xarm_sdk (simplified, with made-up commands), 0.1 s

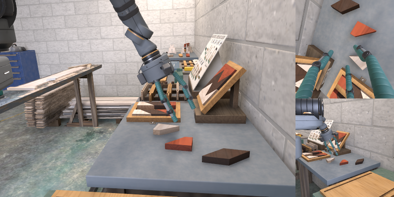R 658 113 76, 39 -21 -90, -67 -73 -13, 80. Base. Camera 385 -559 338, 22 93 -28, 97 -25 -4
arm.set_servo_cartesian([658.0, 113.5, 75.8, -171.9, -25.1, -46.3])
arm.set_gripper_position(533)
base.move(0.0, 0.0, 0.0)

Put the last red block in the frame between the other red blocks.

arm.set_servo_cartesian([655.3, 91.8, 76.2, -183.1, -30.4, -22.4])
